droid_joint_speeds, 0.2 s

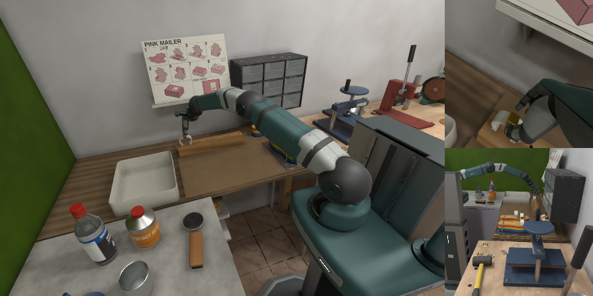R joints 66 65 45 31 27, 415 -720 1045, 29 2 -96, 5 -100 -1, 19, tips 15 23 124, 15 71 125, 7 43 74. Torso joints 731. Base. Camera 421 315 1581, -17 -83 -54, -97 24 -6

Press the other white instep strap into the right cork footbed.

[0.00, 0.06, -0.04, -0.03, 0.00, 0.80, 0.000, 0.000, 0.000, 0.000, 0.000, 0.000, 0.000, 0.000, 0.000, -0.001, 0.000, 0.000, 0.00]
